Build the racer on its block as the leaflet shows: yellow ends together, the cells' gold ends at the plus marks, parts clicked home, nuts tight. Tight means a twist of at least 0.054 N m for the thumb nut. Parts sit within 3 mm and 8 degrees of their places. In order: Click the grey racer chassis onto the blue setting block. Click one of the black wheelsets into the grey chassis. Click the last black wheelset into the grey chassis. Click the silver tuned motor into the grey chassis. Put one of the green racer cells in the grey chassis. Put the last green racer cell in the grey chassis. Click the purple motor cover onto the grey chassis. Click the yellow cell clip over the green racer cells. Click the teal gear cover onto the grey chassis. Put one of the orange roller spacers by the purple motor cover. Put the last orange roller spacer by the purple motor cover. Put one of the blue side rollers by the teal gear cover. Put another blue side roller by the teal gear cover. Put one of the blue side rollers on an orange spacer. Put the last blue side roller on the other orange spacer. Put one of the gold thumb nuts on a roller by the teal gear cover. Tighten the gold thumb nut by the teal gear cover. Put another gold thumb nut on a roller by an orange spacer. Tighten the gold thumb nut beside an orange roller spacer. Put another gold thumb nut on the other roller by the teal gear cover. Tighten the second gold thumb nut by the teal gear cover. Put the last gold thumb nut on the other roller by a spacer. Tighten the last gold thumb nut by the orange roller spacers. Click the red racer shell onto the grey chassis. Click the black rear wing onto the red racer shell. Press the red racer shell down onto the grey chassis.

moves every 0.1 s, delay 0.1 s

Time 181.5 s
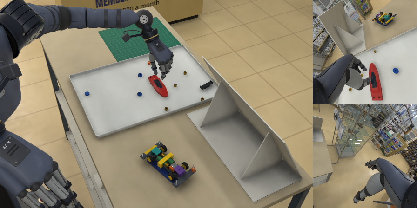C545 R453633337500600500590500457096t515488623i521606624m504606625r487607622l472604602e377615294 L502732535500600499432501573012t515472624i515434626m506456575r490459566l479461560e412676546

L487507551501492500500e494497502
L487507551501492500500
L487507549500492500500
L489506545500492500500
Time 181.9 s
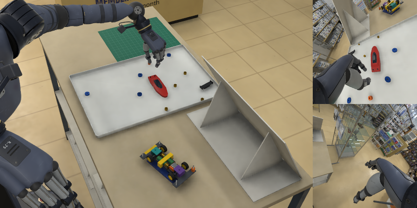C545 R453633337500600500590500457096t515488623i521606624m504606625r487607622l472604602e377615294 L496735560500600499423501563012t515472624i515434626m506456575r490459566l479461560e409675546

L491505535501494501500
L494503525501496501500
L497502512
L499500503501499500500
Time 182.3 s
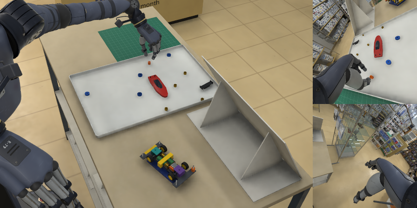C545 R453633337500600500590500457096t515488623i521606624m504606625r487607622l472604602e377615294 L493737571500600499419500558012t515472624i515434626m506456575r490459566l479461560e411675546

hold
L500500500
hold
L500501500
L500506500
